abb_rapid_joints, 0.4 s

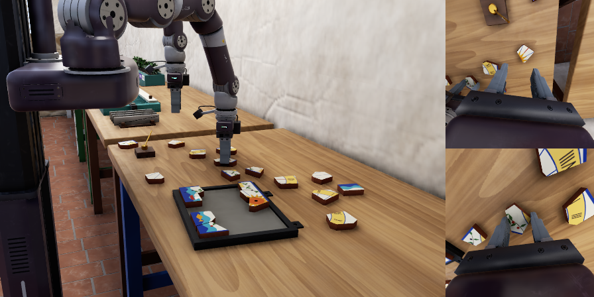R joints -41 82 -9 81 0 27 61, 418 120 25, 0 0 -100, 33 94 0, 45. L joints 31 19 45 109 0 8 -44, 300 333 144, -1 0 -100, 23 97 0, 49. Torso joints 869. Base. Camera 84 -1089 431, 25 92 -29, 97 -26 1
T_ROB_R: MoveAbsJ [-40.9,82.5,-9.5,80.5,-0.3,26.6,60.7], vmax, fine, tool0;
T_ROB_R: g_MoveTo 44.7;
T_ROB_L: MoveAbsJ [30.8,18.6,44.8,109.0,-0.3,7.8,-43.5], vmax, fine, tool0;
T_ROB_L: g_MoveTo 49.1;
Set_torso [868.6];
Set_base [0.0,0.0,0.0];

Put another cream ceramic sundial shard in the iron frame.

T_ROB_R: MoveAbsJ [-39.9,75.8,-8.3,88.0,-0.4,24.5,61.3], vmax, fine, tool0;
T_ROB_R: g_MoveTo 31.9;
T_ROB_L: MoveAbsJ [34.5,31.8,51.7,96.9,-8.4,-0.2,-55.6], vmax, fine, tool0;
T_ROB_L: g_MoveTo 64.9;
Set_base [0.1,0.2,0.0];
